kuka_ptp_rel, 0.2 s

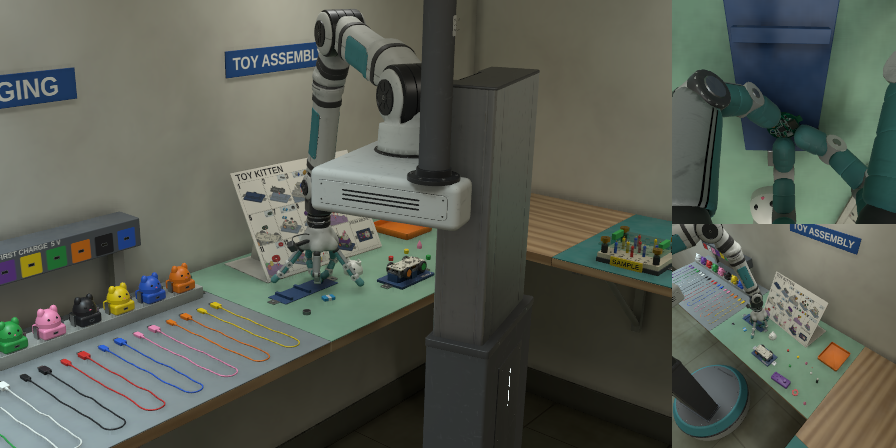R joints 38 69 97 0 14 28, 435 -297 11, 0 0 -100, 39 -92 0, 18, tips 0 -18 133, 110 -36 132, 10 13 134, -10 13 134, -109 -35 133. Torso joints 871. Base. Camera -566 1475 811, 45 -84 -30, -88 -47 0

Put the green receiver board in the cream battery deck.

PTP_REL {A1 -0.02, A2 0.01, A3 -0.04, A4 -0.03, A5 0.03, A6 0.05}
GRIP(2.7)
SET_thumb({thumb_x 0.0, thumb_y 3.8, thumb_z -1.4})
SET_index({index_x -5.2, index_y 2.0, index_z 4.5})
SET_middle({middle_x -1.6, middle_y -1.7, middle_z -1.5})
SET_ring({ring_x 1.4, ring_y -3.3, ring_z -1.3})
SET_little({little_x 4.9, little_y 1.2, little_z 5.0})
